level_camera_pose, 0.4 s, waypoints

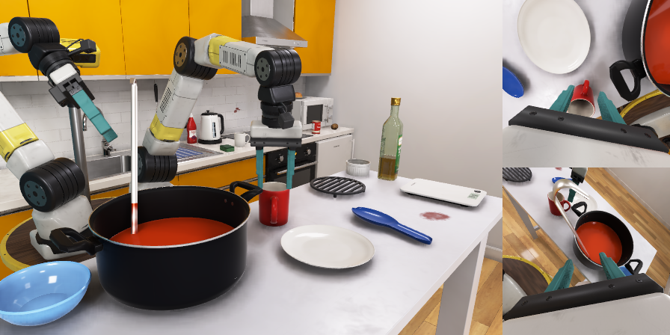R -310 135 780, 61 76 -23, 17 -40 -90, 60. L 57 258 817, 1 99 14, -100 0 5, 55. Camera 1408, 0 26 96, 100 -1 0
R423534445561576477517460410060 L514565454501599514400500505055

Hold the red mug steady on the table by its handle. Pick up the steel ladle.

R423535446564574479521456413060
